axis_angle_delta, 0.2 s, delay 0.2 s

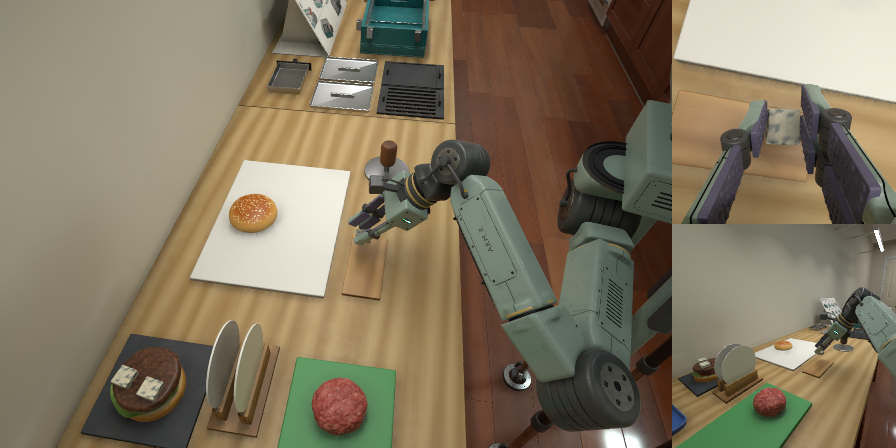R 617 175 76, 59 13 -80, 40 -91 15, 26. Base. Camera 422 703 729, 29 -60 -75, -91 -42 -1

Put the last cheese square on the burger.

position: 3.8 4.5 1.1; rotation: 0.24 -0.17 0.96 11.3; gripper: 2.6
